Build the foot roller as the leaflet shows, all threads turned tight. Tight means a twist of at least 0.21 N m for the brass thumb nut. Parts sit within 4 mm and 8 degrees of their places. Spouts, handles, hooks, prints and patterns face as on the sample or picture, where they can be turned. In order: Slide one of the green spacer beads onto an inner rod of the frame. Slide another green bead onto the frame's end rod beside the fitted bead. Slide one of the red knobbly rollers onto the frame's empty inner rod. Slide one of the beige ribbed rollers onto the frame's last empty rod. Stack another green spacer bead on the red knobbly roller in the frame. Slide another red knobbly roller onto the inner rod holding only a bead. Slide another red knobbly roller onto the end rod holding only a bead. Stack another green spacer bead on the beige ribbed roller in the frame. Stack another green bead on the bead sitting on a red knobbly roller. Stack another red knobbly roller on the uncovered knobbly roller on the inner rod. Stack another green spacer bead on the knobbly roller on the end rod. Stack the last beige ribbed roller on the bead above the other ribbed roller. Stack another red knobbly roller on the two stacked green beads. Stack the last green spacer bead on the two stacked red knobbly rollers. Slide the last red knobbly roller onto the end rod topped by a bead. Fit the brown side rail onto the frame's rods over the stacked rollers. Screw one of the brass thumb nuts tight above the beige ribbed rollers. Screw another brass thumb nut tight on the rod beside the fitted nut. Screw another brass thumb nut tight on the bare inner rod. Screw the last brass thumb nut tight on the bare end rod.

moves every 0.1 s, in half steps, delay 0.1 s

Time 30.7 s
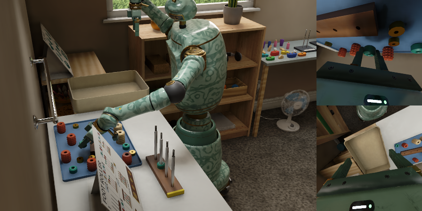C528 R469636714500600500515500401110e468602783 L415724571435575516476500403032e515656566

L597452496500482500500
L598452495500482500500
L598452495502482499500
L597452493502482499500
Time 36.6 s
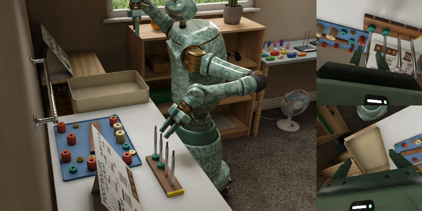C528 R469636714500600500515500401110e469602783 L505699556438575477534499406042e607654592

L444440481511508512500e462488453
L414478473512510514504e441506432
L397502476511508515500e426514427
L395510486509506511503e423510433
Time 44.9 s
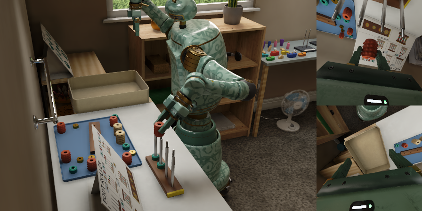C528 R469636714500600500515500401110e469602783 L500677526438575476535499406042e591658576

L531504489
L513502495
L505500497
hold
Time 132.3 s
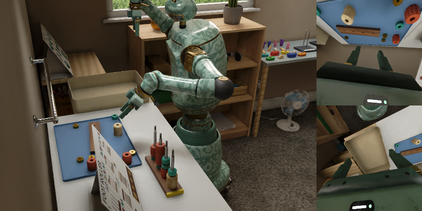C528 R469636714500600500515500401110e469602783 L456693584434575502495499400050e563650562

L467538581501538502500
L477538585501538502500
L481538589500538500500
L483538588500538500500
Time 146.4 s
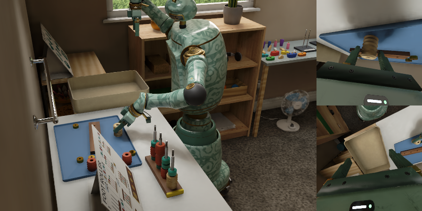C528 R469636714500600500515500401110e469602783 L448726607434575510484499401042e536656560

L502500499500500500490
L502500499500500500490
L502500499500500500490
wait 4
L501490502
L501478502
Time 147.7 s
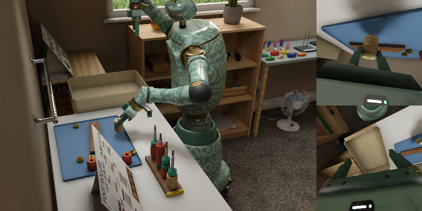C528 R469636714500600500515500401110e469602783 L451716604434575508488499401042e541653560

L539428434500480500500
L538428433500480500500
L539428434500480500500e577494514
L543428434500480500500e573502519
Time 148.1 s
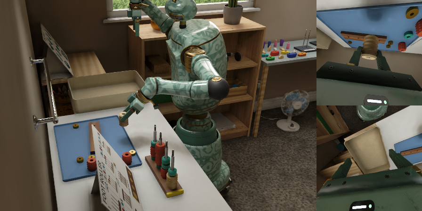C528 R469636714500600500515500401110e469602783 L459700590433575498502500400042e558650561

L548426438500478500500
L551426444499478498500
L555428448499480498500
L561428454498480501500
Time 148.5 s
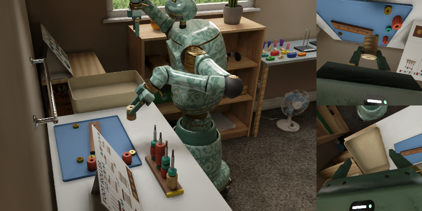C528 R469636714500600500515500401110e469602783 L469685577435575488517499402042e573649565

L569430459498480501500e559504531
L572436461500480500500e555506533
L568450445500484500500e554508534
L563468428500488500500e547512533
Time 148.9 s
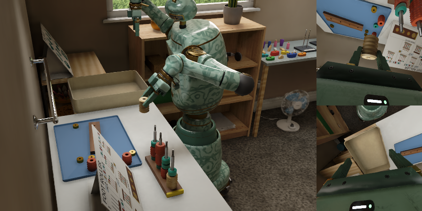C528 R469636714500600500515500401110e469602783 L484671568437575479531499405042e586650572

L555486414e537514529
L546500407e526516522
L540508404499498498500e510516510
L539512402e505518504
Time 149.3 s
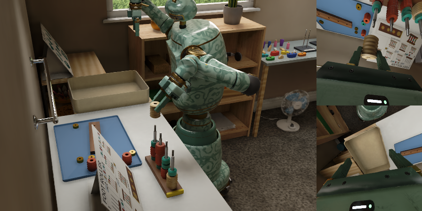C528 R469636714500600500515500401110e469602783 L495668550438575477534500406042e595653579

L537512403e500516500
L537512403e493516495
L535512404e484510488
L534510405e479504484
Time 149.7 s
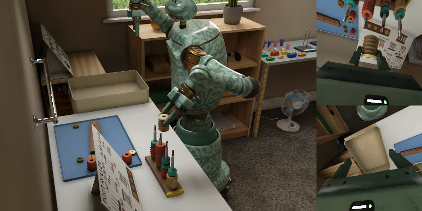C528 R469636714500600500515500401110e469602783 L504671529438575477535500406042e594656578

L532510415e480506486
L527508430
L518504451
L511502471
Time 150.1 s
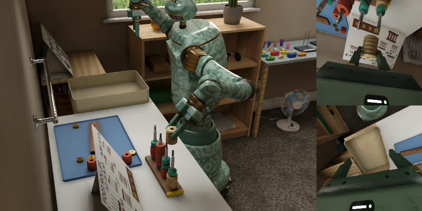C528 R469636714500600500515500401110e469602783 L511674511438575477535500406042e589657575

L505500488
L501500497
hold
hold
L500498500
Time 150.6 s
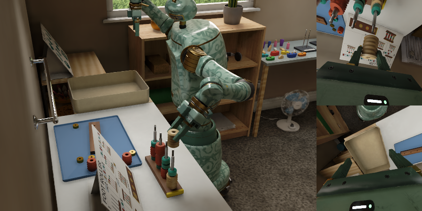C528 R469636714500600500515500401110e469602783 L511674509438575476535499406042e588657574

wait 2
L500508500
L500518500
L503530501
L501540502
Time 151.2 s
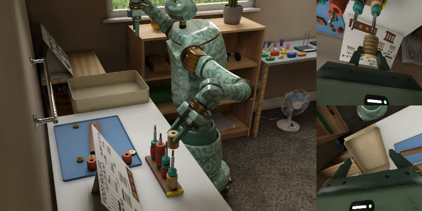C528 R469636714500600500515500401110e469602783 L511676509438575476535499406042e589658574

L500548500e504526507
L502552499
L501558502
L501562502
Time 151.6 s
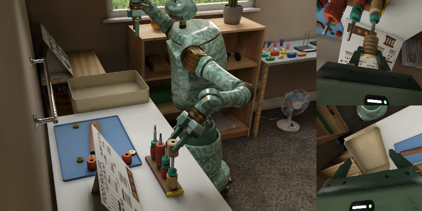C528 R469636714500600500515500401110e469602783 L511688509438575476535499406042e590663576

L501556502
L503546501
L503532501e501516506
L500518500e500512504
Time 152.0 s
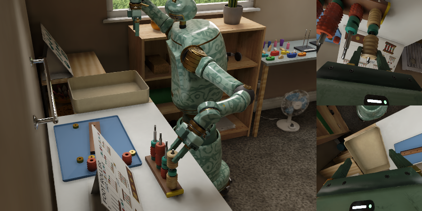C528 R469636714500600500515500401110e469602783 L511700509438575476535499406042e590667578

L500508500e497506499
hold
hold
hold
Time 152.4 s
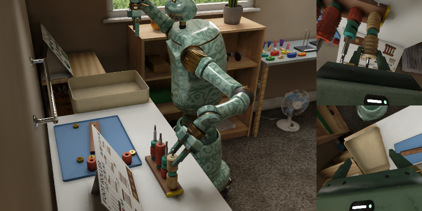C528 R469636714500600500515500401110e469602783 L511701509438575476535499406042e590668578

L501498502500500500510
L501498502500500500508
hold
hold
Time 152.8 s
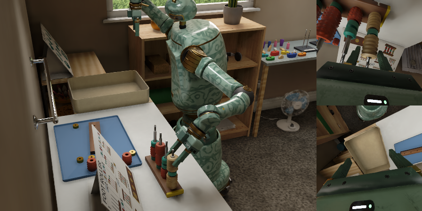C528 R469636714500600500515500401110e469602783 L511701509438575476535499406050e590667578

L500500500
hold
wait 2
L508492502
L515480506
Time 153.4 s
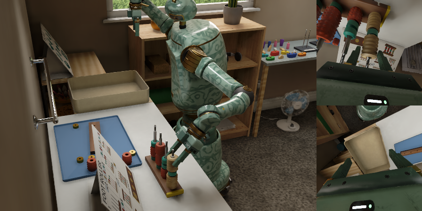C528 R469636714500600500515500401110e469602783 L511701509438575476535499406050e590667578

L527466512
L539450517
L543432524500496500500
L534424531500494500503e532476523
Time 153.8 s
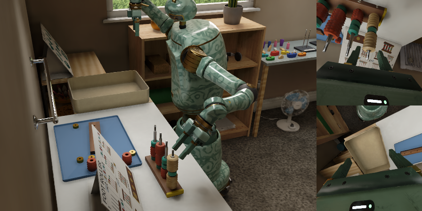C528 R469636714500600500515500401110e469602783 L518692512439575476536499407050e594665580

L496434541500486500500e523476517
L454454544500478500500e507470501
L423480539500474500500e488472484
L409500533500474500503e474474471
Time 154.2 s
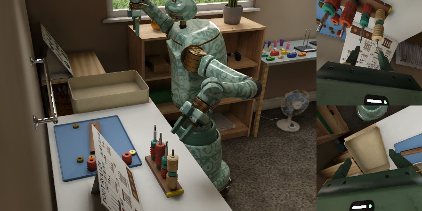C528 R469636714500600500515500401110e469602783 L512680521443575466550498413053e598658582

L405510531501476502500e459474461
L407512530501476502500e450474457
L408512532500476500500e433478451
L407510534500476500500e424482451
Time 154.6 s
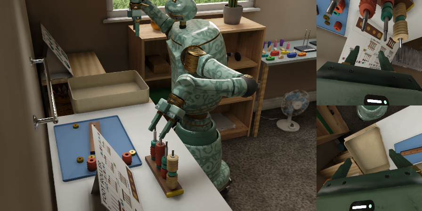C528 R469636714500600500515500401110e469602783 L491683528451575456565498424056e586652572

L412510539499476503500
L416512547501476502503
L428518559501478502500
L442530565500480500500
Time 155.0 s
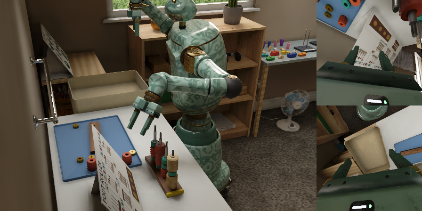C528 R469636714500600500515500401110e469602783 L474685536457575449576498435059e572649565

L459554558500484500500
L470576545501488502500
L483592530501492502500
L490596519500494500500
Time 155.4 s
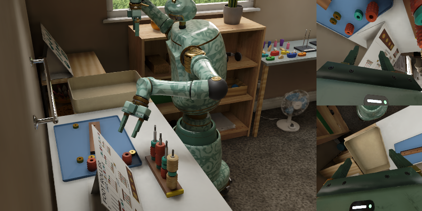C528 R469636714500600500515500401110e469602783 L466701548463574444583498444059e555650560

L494586510
L498572505
L502550503
L501530502
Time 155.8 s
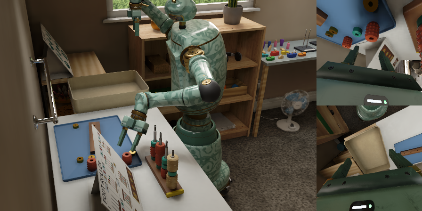C528 R469636714500600500515500401110e469602783 L465716549464574443584498445059e550652560

L501512502
hold
hold
L502498499
hold
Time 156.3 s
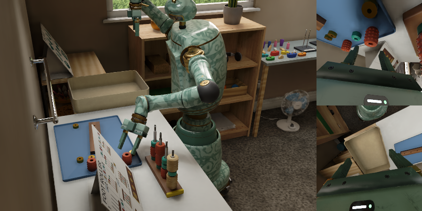C528 R469636714500600500515500401110e469602783 L465719549464574443583498445059e549652560

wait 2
L500506500
L500514500
L500526500
L501536502501500502500
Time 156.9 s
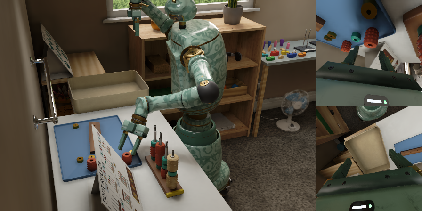C528 R469636714500600500515500401110e469603783 L465721549464574443583498445059e548653560

L501534502
L501526502
L500518500
L500510500
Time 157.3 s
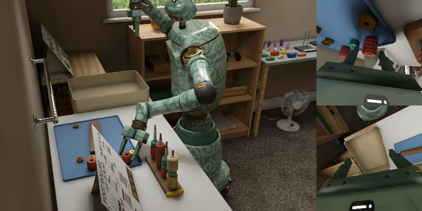C528 R469636714500600500515500401110e469603783 L465728549464574444583499445059e546654560

hold
hold
L503500501500500500460
L500500500500500500460
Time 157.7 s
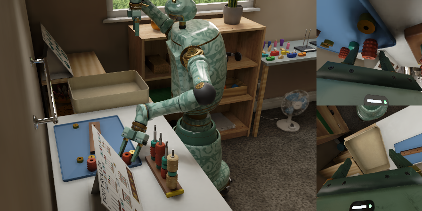C528 R469636714500600500515500401110e469602783 L465729549464574444583499445059e545655560

L500500500500500500460
L500500500500500500490
L501500502500500500490
L500500500500500500490
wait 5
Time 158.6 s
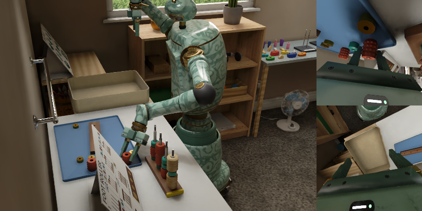C528 R469636714500600500515500401110e469603783 L465729549464574444583499445042e545655560

hold
L503488501
L503474501
L503448501
L501424502500504500500
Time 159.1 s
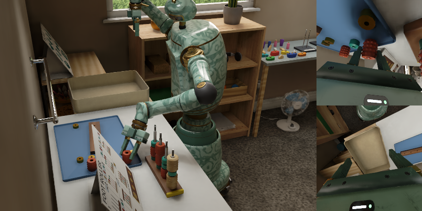C528 R469636714500600500515500401110e469603783 L465726549464574444583499445042e546654560

L499406503500514500500
L499398503500524500500
L499398503500532500500
L499404503498536501500
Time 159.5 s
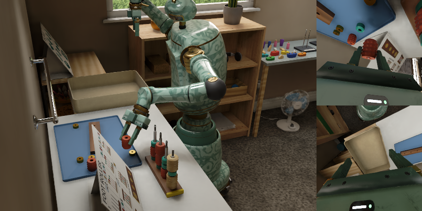C528 R469636714500600500515500401110e469603783 L465703550455575451573499432042e558648561

L500406504498538501500
L502408503500540500500e544498512
L511410499500540500500
L522414490500536500500
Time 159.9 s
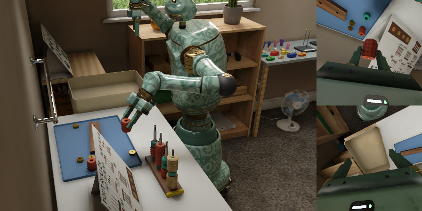C528 R469636714500600500515500401110e469602783 L465685551444575464554499416042e566647563

L548436471500528500500
L572464452500520500500
L587488442498512501500e571512536
L590504440e565518537
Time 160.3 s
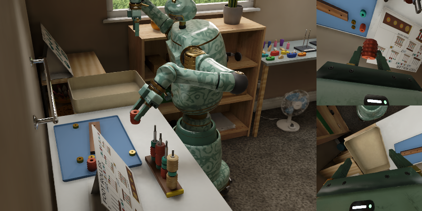C528 R469636714500600500515500401110e469603783 L477673543438575475537499407042e579646568

L589512438499502498500e557518536
L589514438e543516531
L580514443
L569512452
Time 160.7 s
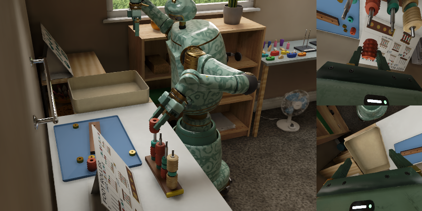C528 R469636714500600500515500401110e469602783 L498676528438575476535499406042e593651577

L548508468
L530504481
hold
L503500498
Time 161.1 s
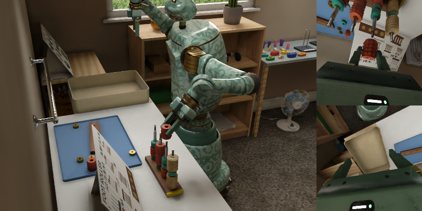C528 R469636714500600500515500401110e469603783 L505678523438575476535499406042e595652579

hold
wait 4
L500508500
L500522500503500501500
L500536500e501516502
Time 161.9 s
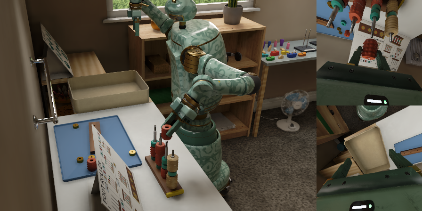C528 R469636714500600500515500401110e469602783 L505679523438575476535499406042e595653579

L503550501e502520503
L501556502e503524505
L501558502e503522505
L501556502e503520505
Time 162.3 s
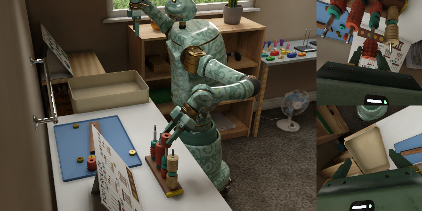C528 R469636714500600500515500401110e469603783 L505690523438575477535500406042e596658580

L503552501e503518505
L502538499
L500522500
hold
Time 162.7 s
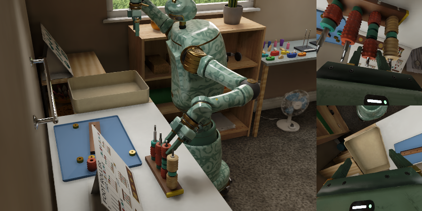C528 R469636714500600500515500401110e469603783 L506700523438575477535500406042e596661581

L501500502
hold
hold
L500500500500500500510
L500500500500500500508
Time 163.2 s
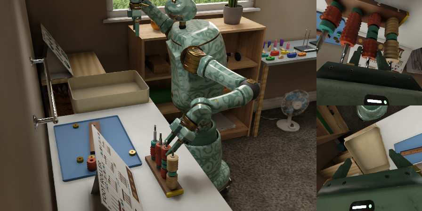C528 R469636714500600500515500401110e469602783 L505701524438575477535500406042e596661581

hold
hold
hold
hold
L508490502
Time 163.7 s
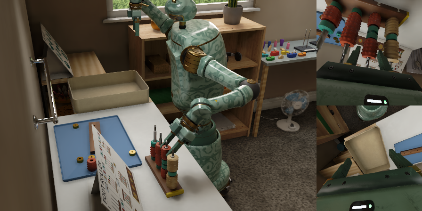C528 R469636714500600500515500401110e469602783 L505701524438575477535500406050e596661581

L516480507
L527464512500498500500
L527450510501494502500
L491450492503484505500e496480493
